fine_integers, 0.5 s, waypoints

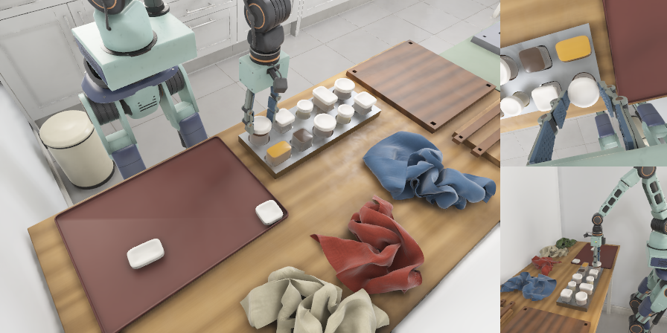R 412 150 91, 0 0 -100, -1 -100 0, 58. Base. Camera 868 -256 669, -48 40 -78, 62 79 2
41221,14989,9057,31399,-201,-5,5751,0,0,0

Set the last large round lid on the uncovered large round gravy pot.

41211,14904,7610,31398,-187,-5,4817,-58,25,-2
